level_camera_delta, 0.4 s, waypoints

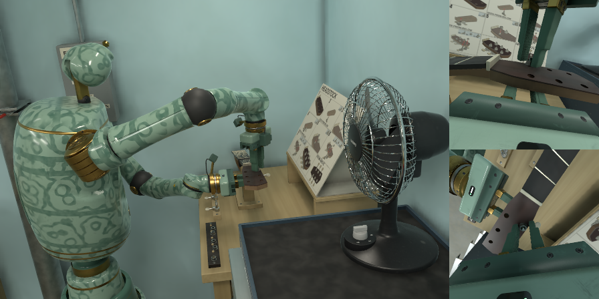R 61 518 1281, -1 100 -1, 62 1 78, 21. L 55 563 1282, 100 -2 6, 6 1 -100, 23. Base. Camera 735, -3 33 94, 100 9 0

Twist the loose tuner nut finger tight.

R499500500501421500500 L499499500500502500477 B500500500
